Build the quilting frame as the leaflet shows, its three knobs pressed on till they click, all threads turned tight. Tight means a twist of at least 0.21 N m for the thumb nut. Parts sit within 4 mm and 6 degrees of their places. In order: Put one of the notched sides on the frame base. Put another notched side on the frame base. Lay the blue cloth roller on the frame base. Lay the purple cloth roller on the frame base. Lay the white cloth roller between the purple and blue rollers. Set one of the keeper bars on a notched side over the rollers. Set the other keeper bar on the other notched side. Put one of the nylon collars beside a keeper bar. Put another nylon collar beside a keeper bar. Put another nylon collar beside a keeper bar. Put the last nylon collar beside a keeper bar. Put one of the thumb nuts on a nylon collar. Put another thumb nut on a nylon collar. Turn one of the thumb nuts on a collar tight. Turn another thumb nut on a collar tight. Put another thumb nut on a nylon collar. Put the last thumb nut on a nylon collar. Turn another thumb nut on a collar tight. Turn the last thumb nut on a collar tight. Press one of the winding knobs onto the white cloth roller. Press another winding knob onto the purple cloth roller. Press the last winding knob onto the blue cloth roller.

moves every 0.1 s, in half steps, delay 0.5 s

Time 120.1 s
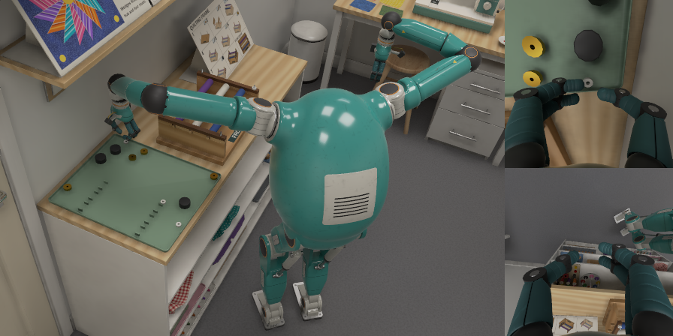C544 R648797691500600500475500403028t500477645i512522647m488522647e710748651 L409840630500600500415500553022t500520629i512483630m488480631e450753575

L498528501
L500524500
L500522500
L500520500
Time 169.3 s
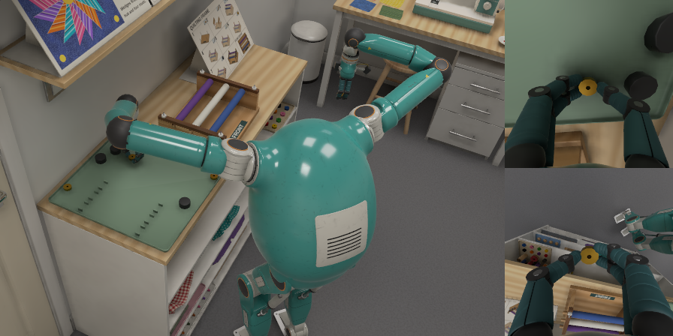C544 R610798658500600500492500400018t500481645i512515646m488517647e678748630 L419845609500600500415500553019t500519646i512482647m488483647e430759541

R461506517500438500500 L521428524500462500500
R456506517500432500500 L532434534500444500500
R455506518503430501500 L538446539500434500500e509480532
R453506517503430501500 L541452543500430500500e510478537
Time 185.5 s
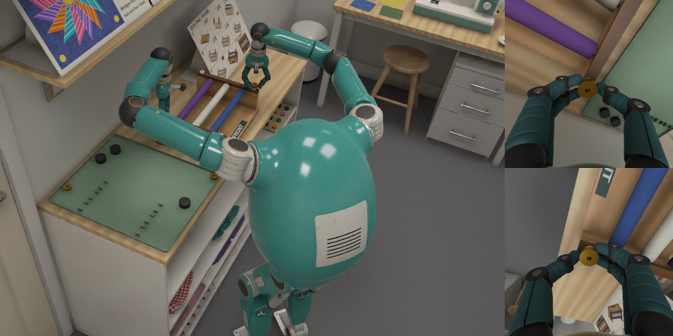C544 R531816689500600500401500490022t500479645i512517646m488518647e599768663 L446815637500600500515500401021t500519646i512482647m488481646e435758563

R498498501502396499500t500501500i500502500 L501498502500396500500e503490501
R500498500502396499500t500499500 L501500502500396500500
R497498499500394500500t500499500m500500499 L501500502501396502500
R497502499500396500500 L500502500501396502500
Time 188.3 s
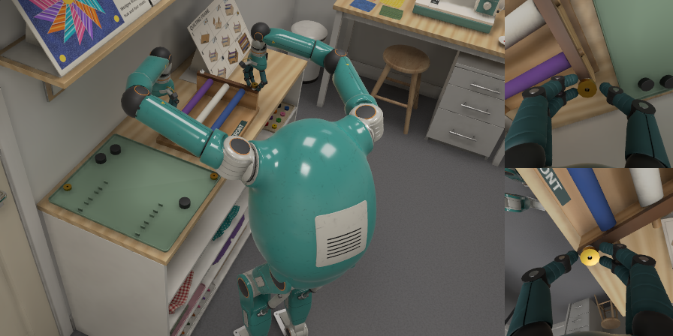C544 R531816689500600500424500565030t500476645i512523646m488523646e600767663 L446814637500600500436500423031t500525646i512476647m488477646e438747563

hold
hold
R500500500500504500500t500504500i500496500m500496500 L500500500500502500500t500494500i500506500m500504501
R500500500500508500500 L500500500500508500500
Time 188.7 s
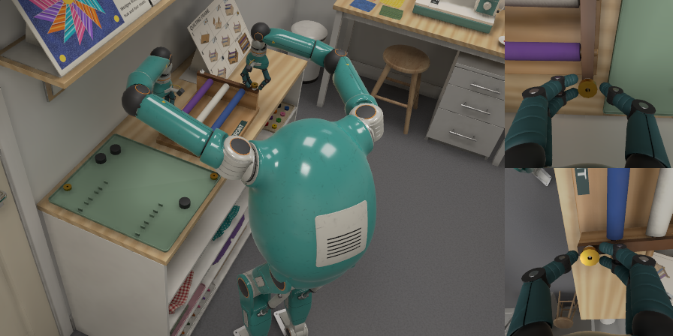C544 R531816689500600500409500542030t500476645i512523646m488523646e600767663 L446815637500600500459500409031t500525646i512476647m488477646e438747563

R499500498500516500500i500496500m500496500 L500500500500516500500m500505500
R499500498500528500500t500504500i500496500m500496500 L500500500500530500500t500494500i500506500m500506500
R499500498500560500500t500504500i500496500m500496500 L498500501500560500500t500499500i500501500m500506500
R499500498500592500500t500499500i500496500m500496500 L498500501500592500500t500498499i500502499m500501499
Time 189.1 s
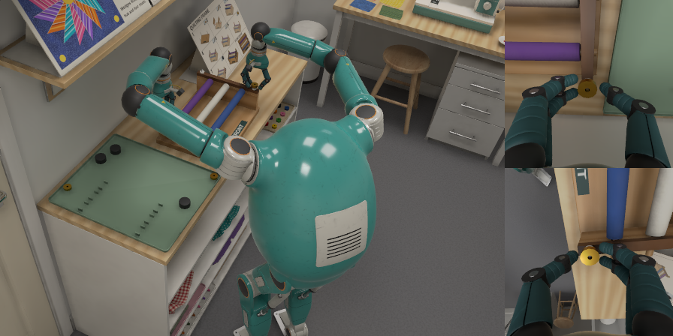C544 R531816689500600500410500543029t500476645i512523646m488523646e600767663 L446815637500600500458500409030t500524646i512477647m488477646e438747563

R497502499500608500500t500502499i500499499m500498499 L498502501500606500500t500494497i500505498m500504498e499504503
R500502500500610500500t500506498i500497499m500493498 L500502500500608500500t500489496i500509497m500506497
R500500500498610501500t500512496i500493497m500491497 L501500502500610500500
R500500500498612501500t500512496i500492497m500491497 L501500502500610500500t500491497
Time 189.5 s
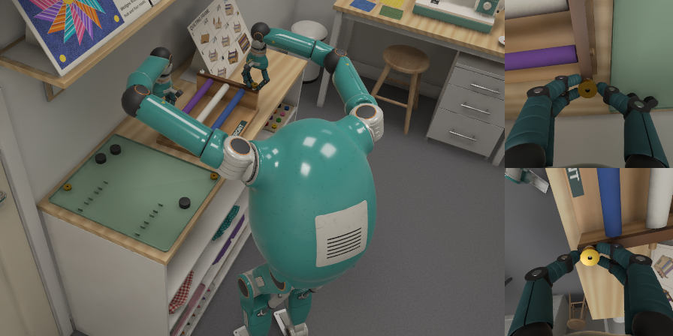C544 R531816689500600500424500565021t500480645i512518646m488519647e600767663 L446815637500600500436500423020t500519646i512482648m488482647e437748563

R500500500500612500500t500512496i500491497m500490497 L501498502500610500500t500490497i500509497m500508498
R500500500500610500500 L500498500500610500500t500489496i500510497m500508497
R500500500500610500500 L500500500500610500500m500509497e499504503
R500500500500610500500 L502500499500608500500t500488495i500511496
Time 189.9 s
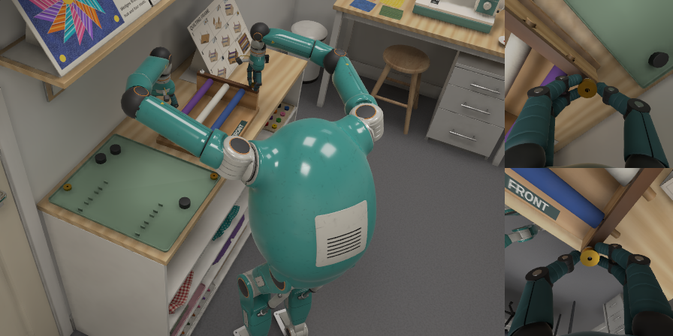C544 R531816689500600499495500600018t500481645i512517646m488518646e599767663 L445815637500600500400500493018t500517645i512482647m488483646e437750563

R500498500500610500500 L502498499500610500500i500510496
R499498498500610500500 L502498499500610500500
R500500500500610500500 L502498499500610500500e499504503
R500500500500610500500 L502498499500608500500
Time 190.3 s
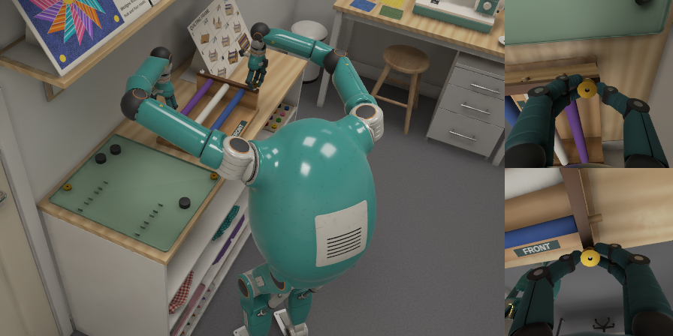C544 R530817689499600500570501571017t500482645i512516646m488517646e600767663 L446815638500600500427500568017t500517645i512483647m488483646e437751564

R499500498500610500500 L502498499500608500500
R499500498500612500500 L500500500500610500500
R499500498501610502500 L500498500500610500500e499502498
R499500498501610502500 L499498498500610500500
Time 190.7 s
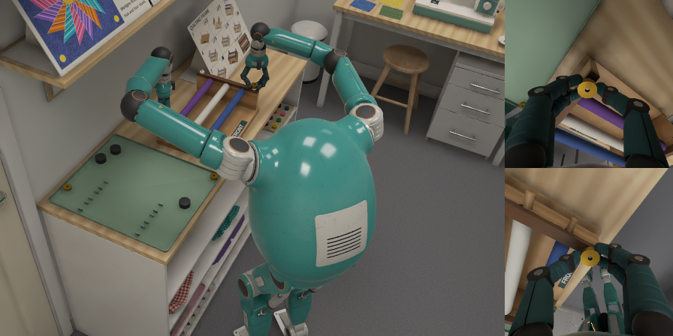C544 R530817690499600500600501496017t500482645i512516646m488517646e599767663 L446815638500600500501500600017t500517645i512483647m488483646e436753564

R500500500498610501500 L499498498500610500500
R500500500498610501500 L499498498500608500500
R499500498500610500500 L499498498500608500500e500500500
R499500498500610500500 L499498498500610500500
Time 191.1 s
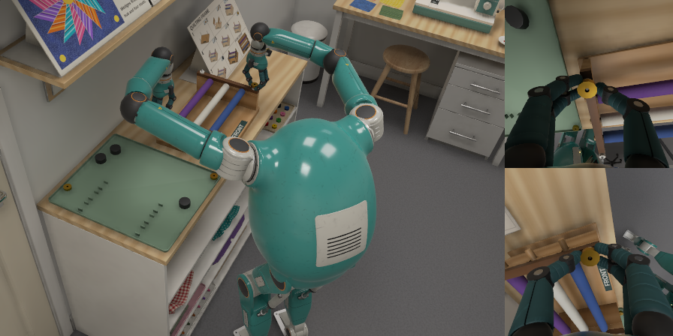C544 R531817690500600501565501424017t500482645i512516646m488517646e600768663 L446815637500600500573500568017t500517645i512483647m488483646e436754563

R497500499500610500500 L499500498500610500500
R497500499501612502500 L499500498499610498500
R500500500501612502500 L498498501499610498500
R500500500498610501500 L498498501500610500500e500498500
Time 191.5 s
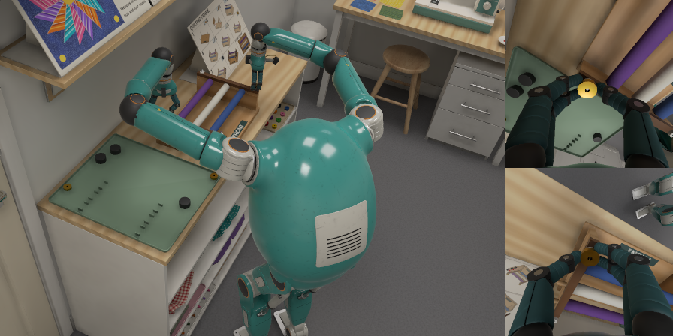C544 R531817690500600501488501401017t500482645i512516646m488517646e600768663 L446815637499600500600501493017t500517645i512483647m488483646e435755563

R498500501498610501500 L498498501500610500500
R498500501500602500500 L498498501500602500500
R498500501500566500500 L500498500500566500500
hold
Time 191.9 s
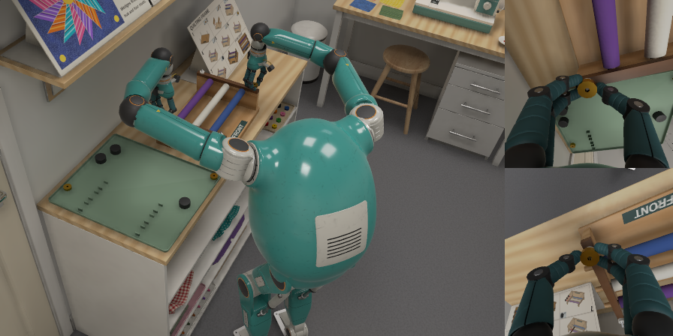C544 R531817689500600501419501441017t500482645i512516646m488517646e600768663 L446815637500600500563500423017t500517645i512483646m488484646e435757563

hold
hold
R500500500502500499500
hold
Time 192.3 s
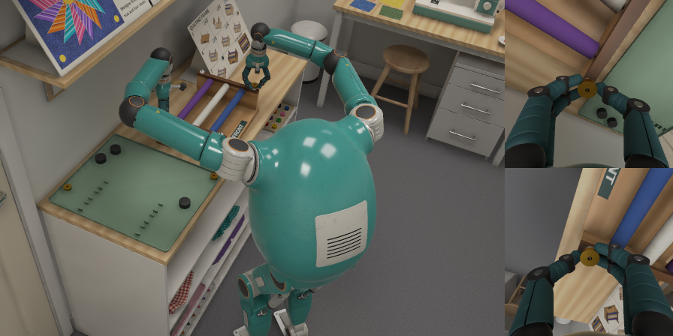C544 R531817689500600500400500506017t500482645i512516646m488517646e599768663 L446815637500600500500500400017t500517645i512483646m488484646e435758563

hold
L501496502
hold
hold
R499500503500496500500t500506498i500496499m500496499 L503496501500496500500t500494498i500505499m500505499
